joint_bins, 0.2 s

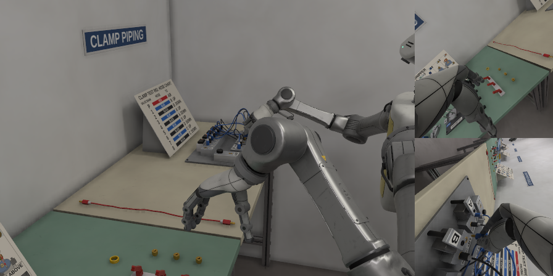R joints 29 56 -6 84 -88 62 83, 699 -370 951, 72 -2 -70, 7 100 4, 0, tips 17 39 134, 17 61 136, 7 49 68, -11 47 60. L joints -12 70 48 135 81 -96 27, 403 528 1052, 0 0 -100, -100 0 0, 104, tips 9 10 133, 25 -112 135, 7 -113 135, -11 -113 131. Torso joints 650. Base. Camera 120 1146 1469, 43 -85 -32, -89 -45 -1

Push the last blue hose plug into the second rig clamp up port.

126 126 127 126 127 126 124 0 128 128 128 128 128 128 128 128 128 128 128 128 128 128 128 128 128 128 128 255 128 128 128 128 128 128 128 128 128 128 128 128 128 128 128 128
